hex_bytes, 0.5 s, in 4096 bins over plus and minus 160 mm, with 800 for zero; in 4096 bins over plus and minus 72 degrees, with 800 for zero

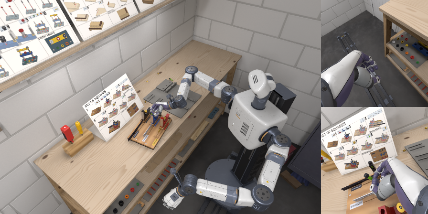R -67 1128 1083, -66 55 -51, -55 11 83, 0, tips 18 40 104, 20 51 105, 7 45 63, -11 43 56, -22 42 51. L 41 1225 549, -4 91 42, 75 -24 61, 18, tips 15 -31 124, 21 -64 125, 4 -63 125, -12 -64 122, -27 -66 110. Base. Camera 1253, 0 70 72, 100 1 0

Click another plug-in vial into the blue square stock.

7FA801803800800800FF88068228038027DE7FA800800800800800800800800800800800800800800800CF1800800800800800800800800800800800800800800800800800800
